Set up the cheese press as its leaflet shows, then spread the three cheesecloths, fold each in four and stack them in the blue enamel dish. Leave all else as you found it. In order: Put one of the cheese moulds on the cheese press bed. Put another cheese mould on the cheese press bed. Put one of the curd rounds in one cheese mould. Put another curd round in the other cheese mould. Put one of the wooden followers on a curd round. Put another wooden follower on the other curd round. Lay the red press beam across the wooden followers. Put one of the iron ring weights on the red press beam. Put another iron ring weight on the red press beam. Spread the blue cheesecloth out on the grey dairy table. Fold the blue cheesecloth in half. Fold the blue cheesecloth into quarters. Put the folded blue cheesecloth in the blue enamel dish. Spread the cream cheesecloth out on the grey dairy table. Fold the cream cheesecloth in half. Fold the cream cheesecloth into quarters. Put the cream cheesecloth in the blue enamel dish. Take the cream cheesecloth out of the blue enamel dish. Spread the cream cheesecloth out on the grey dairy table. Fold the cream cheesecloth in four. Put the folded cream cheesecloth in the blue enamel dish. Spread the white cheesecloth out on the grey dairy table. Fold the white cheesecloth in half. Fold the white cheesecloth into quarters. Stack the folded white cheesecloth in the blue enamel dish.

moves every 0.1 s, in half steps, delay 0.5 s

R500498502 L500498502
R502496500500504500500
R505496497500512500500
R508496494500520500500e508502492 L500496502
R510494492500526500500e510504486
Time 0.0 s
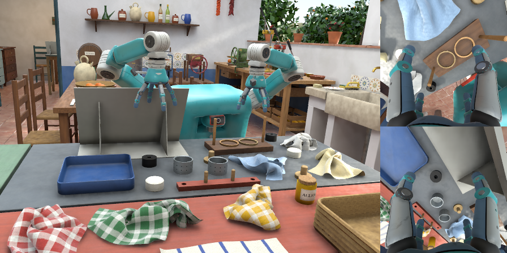C515 R473556532501600500590499544126t500427623i572500623m500572623r428500623e422529578 L567563575500600500410500457126t500573623i573500623m500427623r427500623e618529623

R513494491500530500500e512502484
R514494493500532500500e515496489
R514494493500532500500e516494492
R515494491500530500500
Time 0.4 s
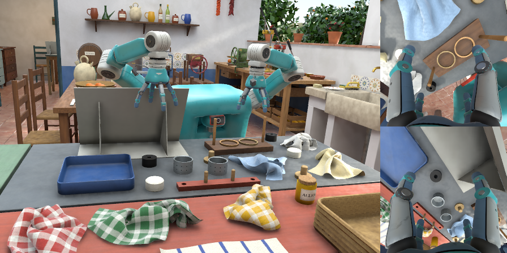C515 R474556531501600500593499536126t500427623i572500623m500572623r428500623e423529577 L567563575500600500410500457126t500573623i573500623m500427623r427500623e618529623

R515494491500530502500
R515494491498530501500
R515494491498530500500
R513494491500532500500
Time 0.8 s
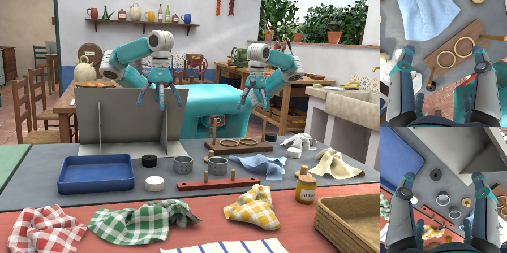C515 R477555529501600500599499514126t500427623i572500623m500572623r428500623e426528575 L567563575500600500410500457126t500573623i573500623m500427623r427500623e618529623

R513494491500530500500
R512494493500526500500
R508494494500522500500
R505496497500516500500
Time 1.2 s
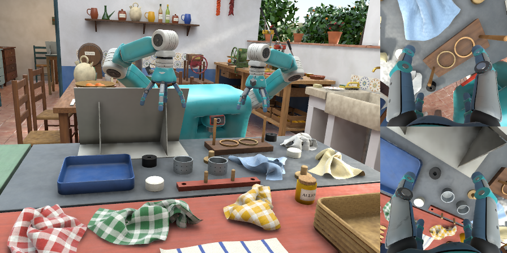C515 R480555527500600500600500491126t500427623i572500623m500572623r428500623e430526573 L567563575500600500410500457126t500573623i573500623m500427623r427500623e618529623

R504496499500510500500
hold
hold
hold
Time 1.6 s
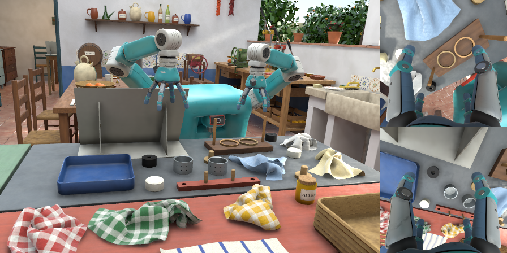C515 R482554525500600500596500471126t500427623i572500623m500572623r428500623e434525572 L567563575500600500410500457126t500573623i573500623m500427623r427500623e618529623

hold
hold
R499494504
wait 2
R498496501
hold
L500496502
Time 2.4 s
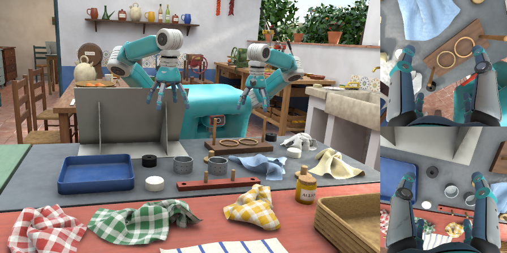C515 R483554524500600500594500467126t500427623i572500623m500572623r428500623e434524572 L567563575500600500410500457126t500573623i573500623m500427623r427500623e618529623

R499486504e497498497 L499486504e501498496
R499470504498500500500e494492490 L497470503e499490494
R499454504e495482488 L497454503498500500500e497478495
R497444503e500474490 L497446503e494470499
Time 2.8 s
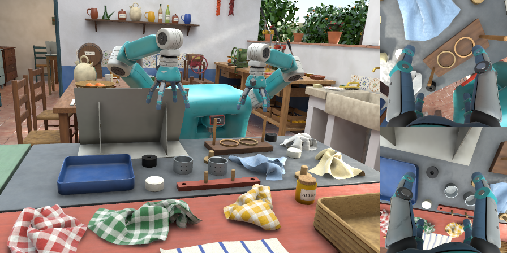C515 R483553525500600500594500467126t500427623i572500623m500572623r428500623e434524572 L567563575500600500410500457126t500573623i573500623m500427623r427500623e618529623

R499444504e504472491 L500446502e492468498
R500454502e502472492 L500454502e494468501
R500458500e501472494 L500458502e496468501
R500460500e501472494 L500460502e496468499
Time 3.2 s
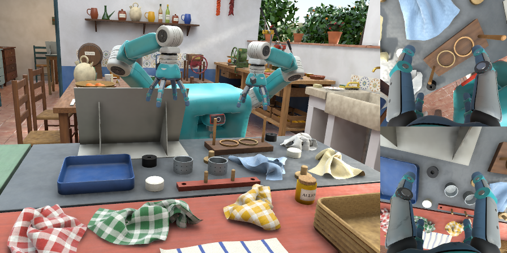C515 R483549525500600499594500467126t500427623i572500623m500572623r428500623e434522571 L567559575499600500410499457126t500573623i573500623m500427623r427500623e617526622

R500460502e502472492 L500460500e496468499
R500460500e502474492 L500460500e496468499
R500464500e502476490 L500464500e497472497
R500476500e498478493 L500476500502500500500e501478496
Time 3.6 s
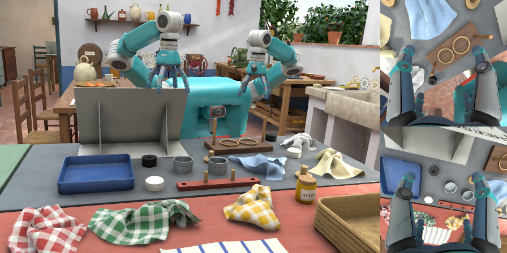C515 R483538525500600499594500467126t500427623i572500623m500572623r428500623e435516569 L567548575500600499410499457126t500573623i573500623m500427623r427500623e616519622

R500490500 Le501492496
hold
hold
hold
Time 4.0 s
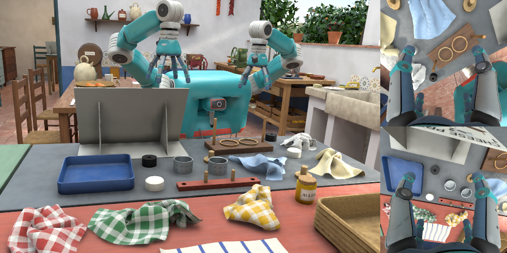C515 R483530525500600500594500467126t500427623i572500623m500572623r428500623e435510567 L567540575500600499410499457126t500573623i573500623m500427623r427500623e615512622

hold
hold
hold
hold
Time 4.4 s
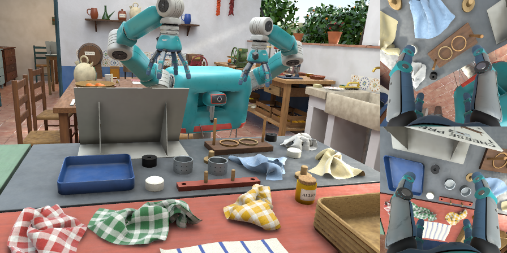C515 R483529525500600500594500467126t500427623i572500623m500572623r428500623e435509567 L567539575499600500410500457126t500573623i573500623m500427623r427500623e615511622

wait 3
B499500499
B492500496
B481500491
B469500486
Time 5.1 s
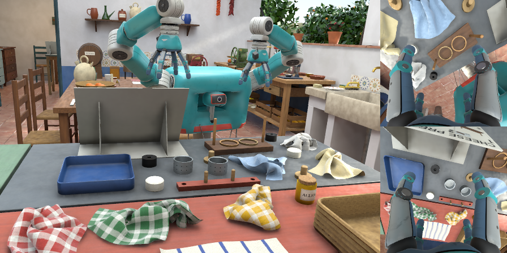C515 R483528525500600500594500467126t500427623i572500623m500572623r428500623e435509567 L567538575499600500410500457126t500573623i573500623m500427623r427500623e615511622

B458500480
R497496505500500500500 B449500475
B443500470
B438500467
